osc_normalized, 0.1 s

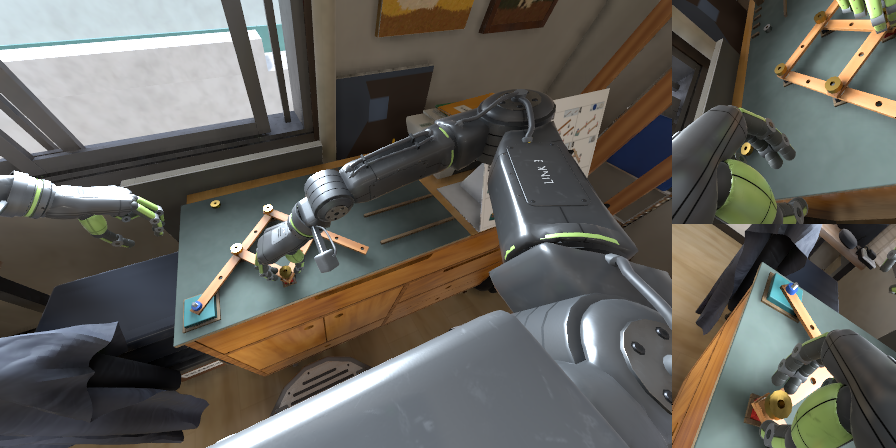R 345 -6 60, 1 -1 -100, 20 98 -1, 33, tips 15 23 125, 24 71 126, 6 70 126, -10 41 64, -22 40 58. L 488 244 133, 0 0 -100, -34 94 0, 36, tips 14 -22 124, 23 -73 126, 6 -72 125, -10 -40 66, -21 -39 60. Base. Head -21 51. Camera 93 -26 504, 58 -23 -78, -36 -93 0

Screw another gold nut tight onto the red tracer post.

[0.002, 0.002, 0.002, -0.003, 0.000, 0.195, 0.32, 0.000, 0.000, 0.000, 0.000, 0.000, 0.000, 0.000, 0.000, 0.000, 0.000, 0.000, 0.000, 0.000, 0.000, 0.000, 0.000, 0.000, 0.000, 0.000, 0.000, 0.000, 0.26, 0.000, 0.000, 0.000, 0.000, 0.000, 0.000, 0.000, 0.000, 0.000, 0.000, 0.000, 0.000, 0.000, 0.000, 0.000, 0.000, 0.000, 0.000, 0.000, 0.000]
